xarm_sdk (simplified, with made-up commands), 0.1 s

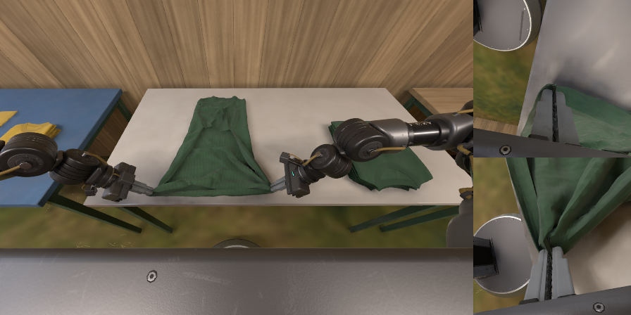R 356 -136 60, 4 51 -86, 100 -9 -1, 4. L 347 315 49, 4 -51 -86, 100 8 0, 3. Base. Head 0 55. Camera 122 0 579, 57 0 -82, 0 -100 0
right.set_servo_cartesian([355.6, -135.9, 59.8, -179.6, -30.9, 84.9])
right.set_gripper_position(29)
left.set_servo_cartesian([347.0, 314.5, 49.1, -180.0, 31.1, 94.8])
left.set_gripper_position(19)
base.move(0.0, 0.0, 0.0)
head.move(0.0, 55.1)

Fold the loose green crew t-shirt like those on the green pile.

right.set_servo_cartesian([352.6, -143.3, 55.9, -179.7, -36.1, 87.2])
right.set_gripper_position(40)
left.set_servo_cartesian([345.3, 322.8, 48.0, -180.1, 36.1, 92.5])
left.set_gripper_position(16)
base.move(-0.1, 0.0, 0.0)
